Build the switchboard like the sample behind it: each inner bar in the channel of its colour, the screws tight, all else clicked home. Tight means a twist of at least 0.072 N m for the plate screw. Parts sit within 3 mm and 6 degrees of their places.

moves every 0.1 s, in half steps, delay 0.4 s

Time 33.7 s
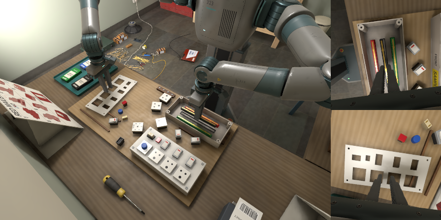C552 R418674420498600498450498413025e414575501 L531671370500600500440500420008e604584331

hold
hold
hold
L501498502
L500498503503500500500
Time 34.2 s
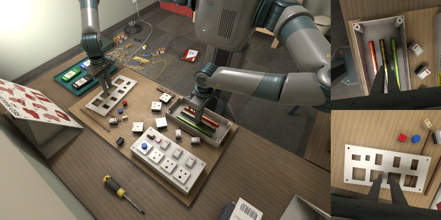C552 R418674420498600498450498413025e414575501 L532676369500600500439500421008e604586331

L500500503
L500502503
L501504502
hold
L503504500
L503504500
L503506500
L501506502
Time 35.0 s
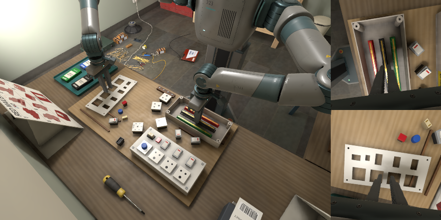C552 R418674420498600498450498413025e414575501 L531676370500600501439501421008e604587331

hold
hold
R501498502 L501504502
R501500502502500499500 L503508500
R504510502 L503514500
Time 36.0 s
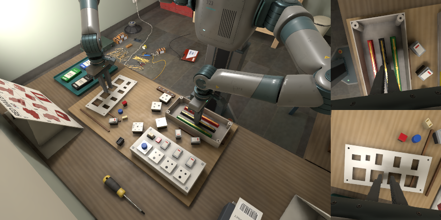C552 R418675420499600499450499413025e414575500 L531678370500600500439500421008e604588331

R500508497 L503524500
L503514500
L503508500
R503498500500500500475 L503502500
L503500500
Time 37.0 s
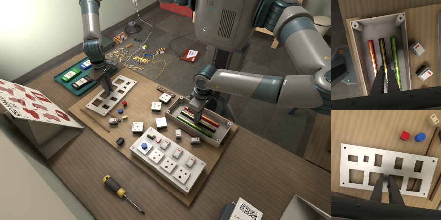C552 R418680420499600499450499413015e414578499 L531678370500600501439500421008e604589331

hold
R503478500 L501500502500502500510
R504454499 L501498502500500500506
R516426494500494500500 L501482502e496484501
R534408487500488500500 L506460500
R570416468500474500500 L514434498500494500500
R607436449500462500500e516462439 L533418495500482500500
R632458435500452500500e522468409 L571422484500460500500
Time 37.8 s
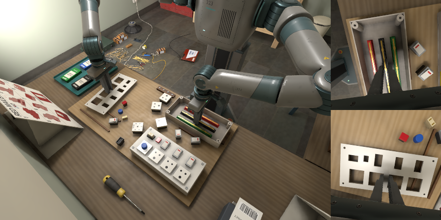C552 R419675420499600499450499413015e414577500 L531678370500600501439500421014e604588331

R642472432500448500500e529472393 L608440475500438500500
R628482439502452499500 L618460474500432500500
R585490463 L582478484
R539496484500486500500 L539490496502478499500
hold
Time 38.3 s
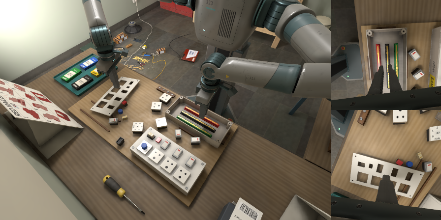C552 R437661411499600498473498404000e416568493 L538664368500600500451500413014e610580331

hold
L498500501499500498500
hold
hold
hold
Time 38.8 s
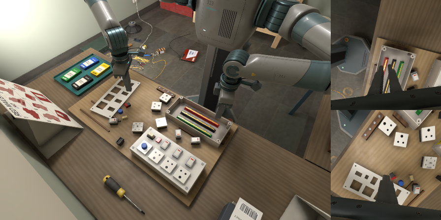C552 R450660405499600499490499401000e420566480 L551660365499600501475501403014e628578332

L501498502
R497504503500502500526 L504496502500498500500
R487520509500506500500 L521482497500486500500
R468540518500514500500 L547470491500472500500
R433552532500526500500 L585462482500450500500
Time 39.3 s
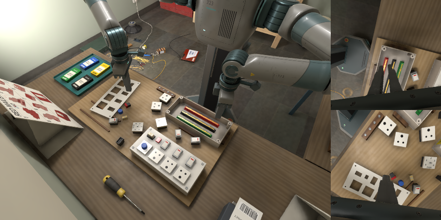C552 R450660404499600499490499401000e420566480 L551661365500600500475500403014e628578332

R406554545500536500500 L616462478500432500500
R395546549498542501500e479536564 L638466473500418500500
R400538547498540501500e483526560 L649470471499412498500
R421526537498532501500e490516540 L654472469500408497500
R441516527498522501500 L651474469500410497500
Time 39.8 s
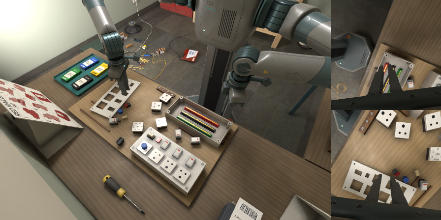C552 R443667408500600499480499402026e418569483 L560656363500600500494500400014e636577333

R469508516500512500500 L637476471500418497500
L618478477500430497500
L588478482499448498500
L559478488499464498500
L533484495
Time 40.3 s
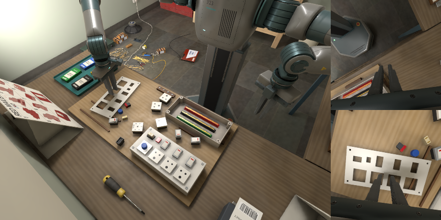C552 R425674416499600499457498410026e415575495 L591650356499600500556500417014e673581348

hold
hold
hold
L500498503500500500500
hold
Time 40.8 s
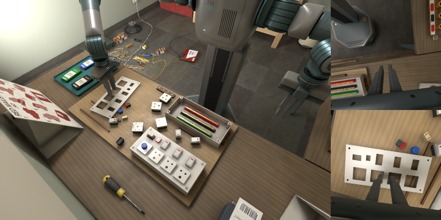C552 R424674416499600499455499410026e415575496 L606646353500600500579500439014e691587361

R500498503
R497498503 L497498503
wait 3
R501500502
R503510503
R504522502500502500500
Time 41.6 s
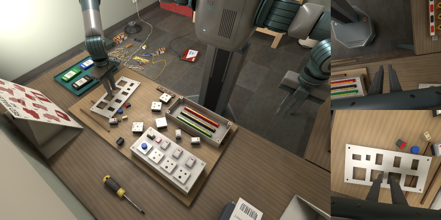C552 R424674416499600499456499410026e415575496 L606646353500600500579500439014e690586361

R504526502 L500498503
R501524502
R501516502
R500510503
R500506503
R500504503
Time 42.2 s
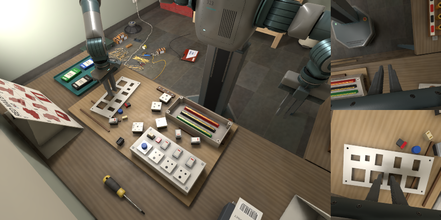C552 R424677416499600499455499411026e415576495 L606646353500600500579500439014e690586361

hold
R501500502498500501474
hold
hold
R501500502500500500500
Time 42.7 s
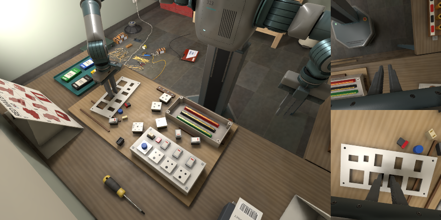C552 R424679416499600499455499411026e414578494 L606646353500600500579500439014e690586361

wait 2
R500496503
R500480503
R501460502
R510428496500496500500
R526410490500490500500e507456496
R561414473500478500500e513452470
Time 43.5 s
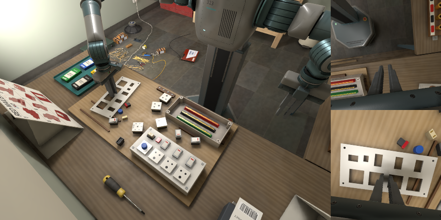C552 R424680416499600499455499411015e414578494 L606646353500600500579500439014e690586361

R597434456500464500500e520456438
R623456443501454502500 L501500502
R633470437503450500500
R636478437502448499500
R639484437500448497500e542486389
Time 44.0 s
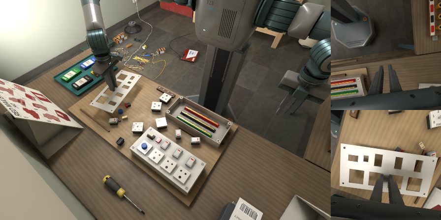C552 R430665413499600499462498408015e415571495 L606646353500600500579500439014e690586361

R637488439499448498500
R639492437499448498500
R639494437500448500500
R639496437502448499500e569500384
R638498436502448499500e576502386
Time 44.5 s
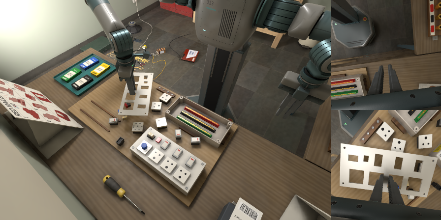C552 R459660399499600500499500400015e422566474 L606646353500600500579500439014e690586361

R638500436499448498500e581508389
R637504439499448498500e587514393
R637506439499448498500e591522397
R637510439499448498500e599524400
R633514440499450498500e601532406
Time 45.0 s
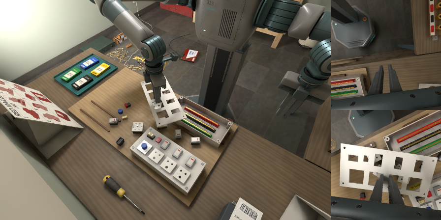C552 R488659385499600500537501407015e435564449 L606646353500600500579500439014e690587361

R618522447499456498500e595532420
R599526456499462498500
R566532472499474498500
R535532485
R512522495
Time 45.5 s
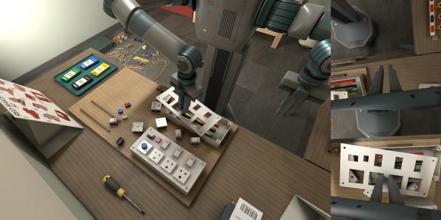C552 R517661371499600500569501428015e455568427 L606646353500600500579500439014e690586361

hold
R500502503
hold
hold
hold
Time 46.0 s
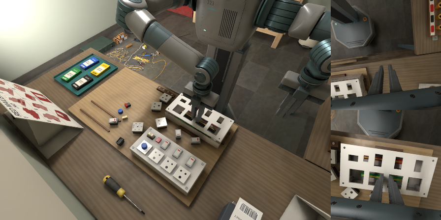C552 R528668366500600500579500438015e466574418 L606646353500600500579500439014e690586361

hold
hold
R498496504
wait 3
R497498503500498500500
hold
R497502503
R498504501
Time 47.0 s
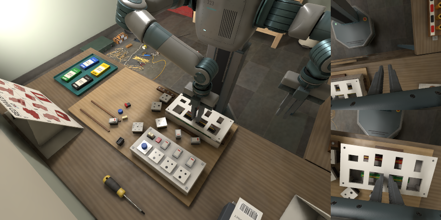C552 R528668366500600500579500438015e466574418 L606646353500600500579500439014e690586361

R500506503
R500504503
R500504503
R500504503
R500504503
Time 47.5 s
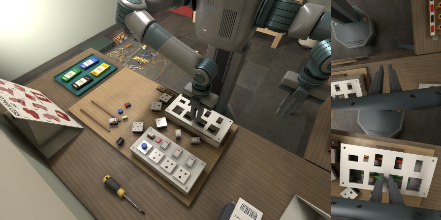C552 R528669366500600500579500439015e466575418 L606646353500600500579500439014e690586361

R500506503
hold
hold
hold
hold
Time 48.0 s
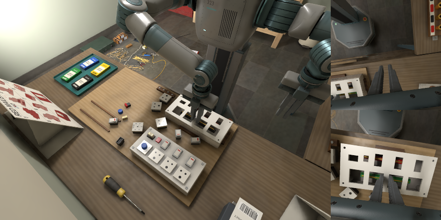C552 R528670366499600500579501439015e467576418 L606646353500600500579500439014e690586361

R500500503500500500510 L481510514500500500510
R500496503500500500505 L456520528
R498478504 L420528548e424470437
R491456502 L392526565500500500493e387458416
R456442498500496500500 L373524576e352454403
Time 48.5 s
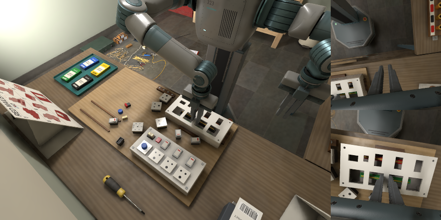C552 R528671366500600500579500439015e466576418 L606646353500600500579500439017e690586361

R418438494500490500500 L364520584e324456404
R377446490500486500500 L359518588e303462414
R353460487500484500500 L355518589e289468429
R341470485500482500500 L355516589
R338478485500482500500 L356516591
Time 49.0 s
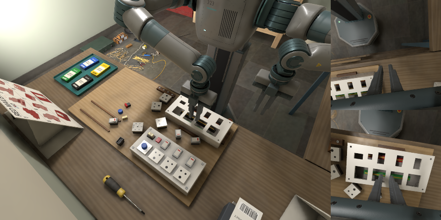C552 R524664365500600500580500440020e465573420 L587652364501600500579499439017e672580347

R337484486498482501500 L356514588
R339488486498482501500 L356514588
R349492488500484503500e462514536 L356514588e300506517
R366494489500486503500e473512526 L356516588e311506532
R398496493500488503500e482512516 L356516588e321510544
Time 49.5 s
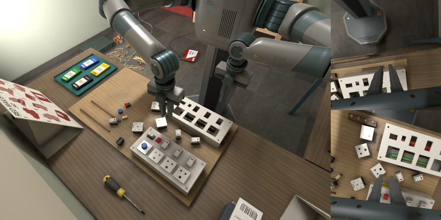C552 R493657362501600500587500450020e450571431 L557656382501600499579499439017e627573333

R429498495498492501500e489512509 L358518587e330518555
R460498497 L358520587e344524562
L361522584e355526571
L376530574e378532567
L397538561e404538557
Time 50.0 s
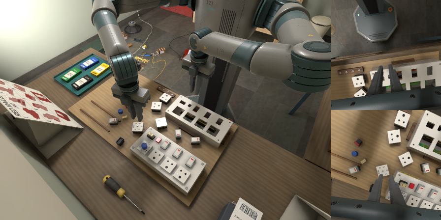C552 R464656359500600500592500460020e441574439 L526659400501600500579499439017e583573337

L435544538e442542534
L468544518e470536518
L491532505
hold
L503504500
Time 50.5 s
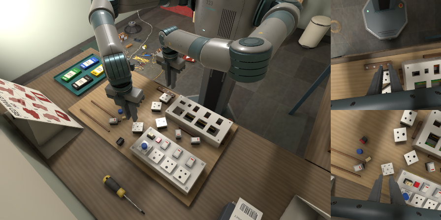C552 R460656359500600500592500461020e440574441 L500666416501600500579499439017e553578351

hold
hold
hold
hold
R504498499 L503498497
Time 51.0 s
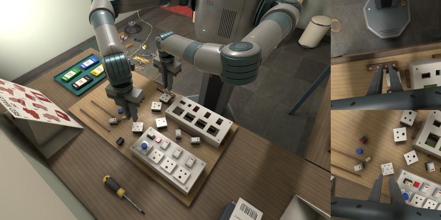C552 R460656359500600500592500461020e440574441 L497671417500600500579500439017e549582354

hold
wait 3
L501512502
R504498502500498500500 L501526502
L501532502
L502526499
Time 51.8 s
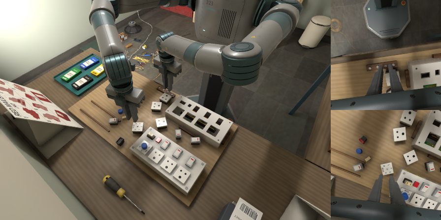C552 R460656358500600500592500461020e440574440 L498671416500600500579500439017e549582353

L503518500500498500500
L503512500
hold
L501502502
hold
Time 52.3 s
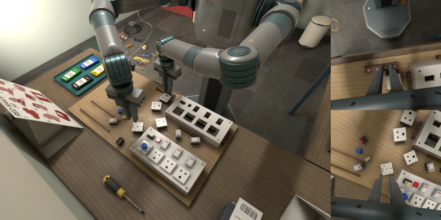C552 R461656358500600500592500462020e440574440 L497676416500600500579500439017e549586354

L501500502500500500483
hold
hold
hold
hold
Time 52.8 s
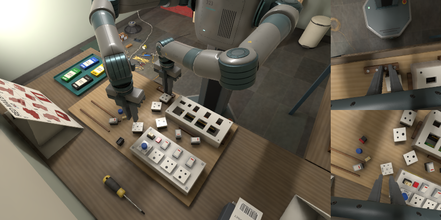C552 R461656358500600500593500462020e440574440 L497678416500600500580500439014e549587354

hold
L503496500
L503486500
L503474500
L501462502
L504454499
L514446485500490500500
L527438464500478500500
L549444431500460500500e577458454
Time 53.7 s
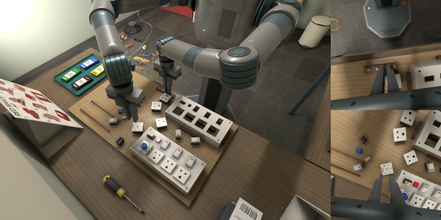C552 R461656358500600500592500462020e440574440 L497675416500600500580500439007e549586353

L566456402500444500500
L580470385500434500500
R505498503500500500506 L586478377500430500500
R517506520 L588486376500428500500
R531514542 L586490377499426498500e645494450
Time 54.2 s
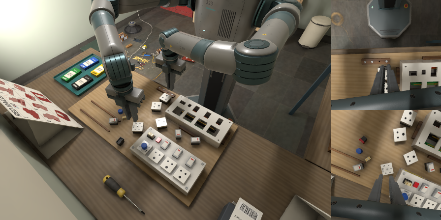C552 R461656358500600500592500462020e440574440 L502664409500600500588500452007e556578349

R553520570 L586492377499426498500e640496463
R570520596500500500493 L585494378499428498500e639498471
R584520612 L586496377499428498500e636504480
R591518620 L585500375499428498500e634508487
R595518624 L585502375499428498500e625510494
